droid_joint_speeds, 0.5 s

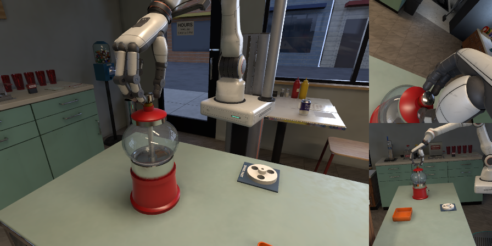R joints -9 11 96 -18 42 1, 699 105 329, 0 1 -100, 100 2 0, 37, tips 21 37 177, 33 96 178, 9 96 178, -14 57 94, -30 55 84. Torso joints 589. Base. Camera 1019 505 450, -70 -61 -38, -65 76 -1

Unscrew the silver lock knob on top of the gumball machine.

[-0.27, 0.15, -0.19, -1.08, 0.70, 1.53, 0.73, 0.000, 0.000, 0.000, 0.000, 0.000, 0.000, 0.000, 0.000, 0.000, 0.000, 0.000, 0.000, 0.000, 0.000, 0.000, 0.000, 0.000, 0.000, 0.000]
